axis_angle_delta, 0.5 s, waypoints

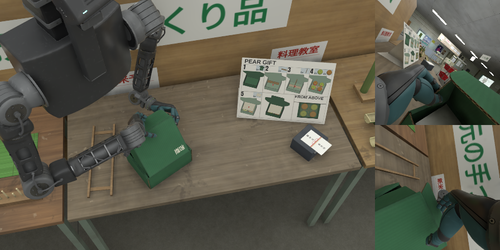R 84 149 1036, 8 62 -78, -100 9 -4, 74, tips 15 2 125, 20 92 125, 4 92 125, -12 92 122. L 92 271 944, 87 -41 -28, -46 -88 -15, 0, tips 14 -38 125, 24 -54 127, 6 -51 123, -10 -43 56. Base. Camera 890 -323 2349, -44 37 -82, 69 73 -4

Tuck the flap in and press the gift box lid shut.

right position: 1.5 -0.2 -2.6; rotation: -0.09 -1.00 0.01 1.4; gripper: 6.3; thumb: 0.0 0.7 0.0; index: 0.0 -0.5 0.1; middle: 0.0 -0.3 0.0; ring: 0.0 -0.6 0.0
left position: 0.0 -0.1 0.0; rotation: 0.20 0.50 -0.84 0.9; thumb: 0.2 -1.9 -0.7; index: -0.2 1.0 -0.5; middle: 0.0 0.2 -0.1; ring: 0.0 0.0 0.0
base: 0.0 0.0 0.0
